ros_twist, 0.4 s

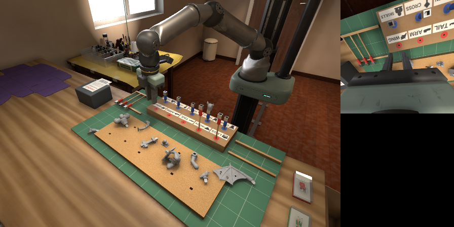R 661 -261 97, -3 -4 -100, 23 97 -4, 24. Base. Camera 1122 138 491, -66 -44 -61, -56 83 0

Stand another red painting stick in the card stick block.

twist: {linear: {x: 0.064, y: -0.212, z: -0.061}, angular: {x: -0.52, y: 0.02, z: 0.33}}
gripper: {position: 0.024}
cmd_vel: {linear: {x: 0.000, y: 0.000}, angular: {z: 0.000}}
